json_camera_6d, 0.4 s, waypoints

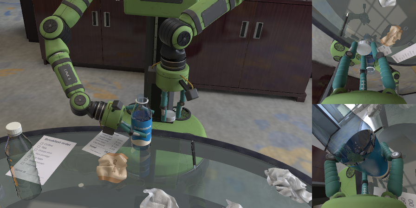R -28 74 990, 95 32 6, -12 53 -84, 85. L 36 25 842, -5 84 54, -56 43 -71, 38. Camera 666, 5 -84 -54
{"right": {"position": [-0.028, 0.074, 0.990], "rotation": [0.304, -0.787, -0.537, -0.122, 0.527, -0.841], "gripper": 0.085}, "left": {"position": [0.036, 0.025, 0.842], "rotation": [0.830, 0.336, -0.445, -0.556, 0.431, -0.711], "gripper": 0.038}}

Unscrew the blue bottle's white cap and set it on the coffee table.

{"right": {"position": [-0.028, 0.074, 0.990], "rotation": [0.301, -0.788, -0.537, -0.121, 0.527, -0.841], "gripper": 0.079}, "left": {"position": [0.048, 0.135, 0.887], "rotation": [0.837, 0.329, -0.438, -0.546, 0.429, -0.720], "gripper": 0.031}}
